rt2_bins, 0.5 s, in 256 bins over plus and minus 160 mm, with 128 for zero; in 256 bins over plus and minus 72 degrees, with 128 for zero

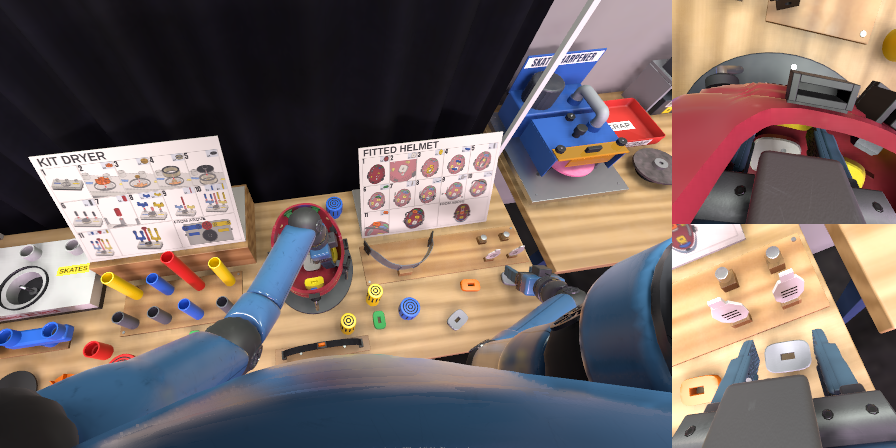R 355 -583 63, 63 -12 -77, -19 -98 0, 59. L 480 -40 72, 2 -22 -97, -100 -3 -2, 53. Base. Head -8 61. Camera 95 -10 964, 48 -7 -88, -14 -99 0

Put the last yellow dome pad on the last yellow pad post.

0 128 128 128 128 128 128 96 128 128 128 128 128 128 71 128 128 128 128 128
